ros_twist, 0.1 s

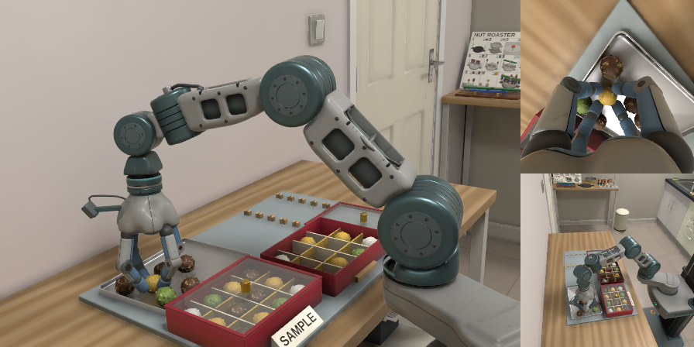R 635 93 40, -7 8 -99, -5 -100 -8, 28, tips 0 -23 157, 24 0 157, 0 24 157, -23 0 157. Base. Camera -88 697 520, 59 -75 -30, -80 -60 -5

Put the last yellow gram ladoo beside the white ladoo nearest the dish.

twist: {linear: {x: 0.000, y: 0.000, z: 0.058}, angular: {x: 0.00, y: 0.00, z: 0.00}}
gripper: {position: 0.014}
thumb: {thumb_x: 0.000, thumb_y: 0.000, thumb_z: 0.000}
index: {index_x: 0.000, index_y: 0.000, index_z: 0.000}
middle: {middle_x: 0.000, middle_y: 0.000, middle_z: 0.000}
ring: {ring_x: 0.000, ring_y: 0.000, ring_z: 0.000}
cmd_vel: {linear: {x: 0.000, y: 0.000}, angular: {z: 0.00}}
